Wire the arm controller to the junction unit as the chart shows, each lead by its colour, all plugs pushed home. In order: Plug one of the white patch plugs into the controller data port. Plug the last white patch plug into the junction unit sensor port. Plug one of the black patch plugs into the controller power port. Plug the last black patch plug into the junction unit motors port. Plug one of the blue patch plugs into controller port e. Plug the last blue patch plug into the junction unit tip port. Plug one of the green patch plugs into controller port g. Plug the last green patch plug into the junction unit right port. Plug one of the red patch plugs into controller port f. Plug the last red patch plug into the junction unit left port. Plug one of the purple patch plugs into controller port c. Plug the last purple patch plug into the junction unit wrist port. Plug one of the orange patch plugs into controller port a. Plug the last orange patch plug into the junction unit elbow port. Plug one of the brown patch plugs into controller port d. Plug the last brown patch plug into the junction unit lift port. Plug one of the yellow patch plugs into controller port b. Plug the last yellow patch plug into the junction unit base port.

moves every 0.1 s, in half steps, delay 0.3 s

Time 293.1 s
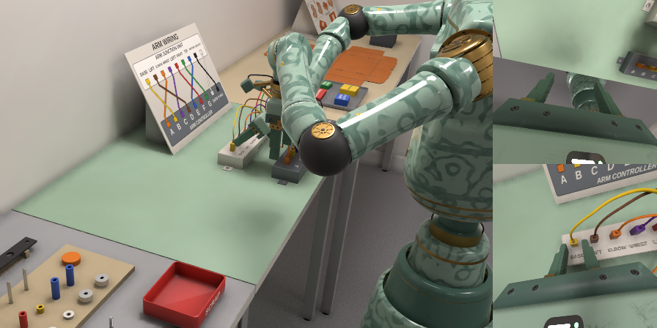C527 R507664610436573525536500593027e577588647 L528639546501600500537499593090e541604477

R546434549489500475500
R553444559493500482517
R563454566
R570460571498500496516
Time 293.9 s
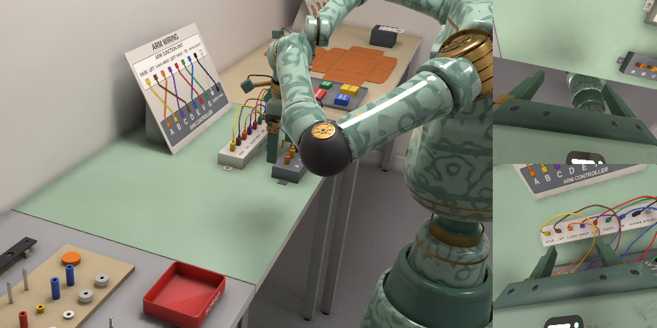C527 R530637633457589516536501593072e596563678 L528639546501600500537499593110e541604477

R566468568
R556472559500500497507
R541480542
R524488525
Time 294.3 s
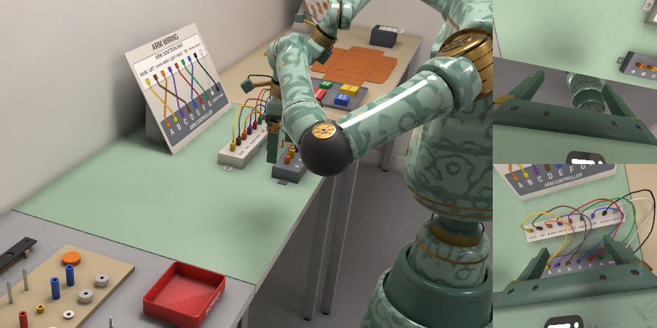C527 R545629649457589516536500593103e616559691 L528639546501600500537499593110e541604477

R511494513
hold
hold
hold
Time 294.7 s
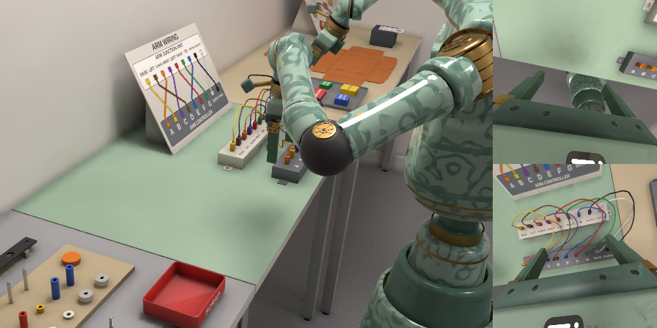C527 R551626655457589516535501594110e625559695 L528639546501600500537499593110e541604477

hold
hold
hold
hold
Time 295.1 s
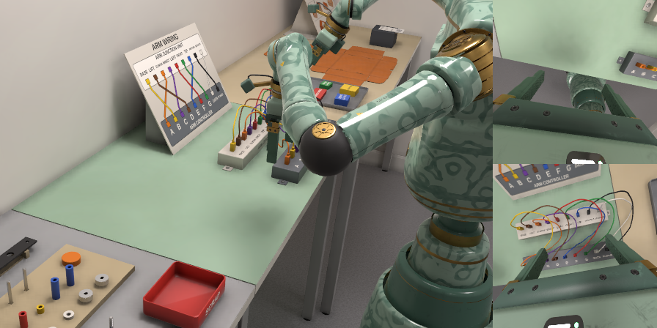C527 R551626655458589516536500593110e625559695 L528639546501600500537499593110e541604477

hold
hold
hold
hold
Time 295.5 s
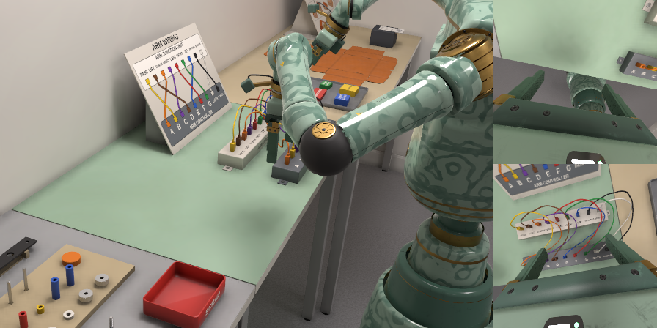C527 R551626655458589516536500593110e625559695 L528639546501600500537499593110e541604477

done
